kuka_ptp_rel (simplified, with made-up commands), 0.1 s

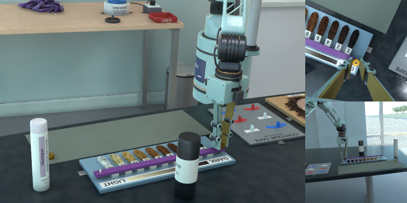R joints -65 55 80 0 45 132, 422 834 58, 0 0 -100, -92 -39 0, 26. Torso joints 161. Camera 1170 2195 839, -31 -87 -39, -95 32 5

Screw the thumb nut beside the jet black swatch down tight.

PTP_REL {A1 0.01, A2 0.01, A3 -0.01, A4 0.04, A5 0.01, A6 8.70}
GRIP(21.3)
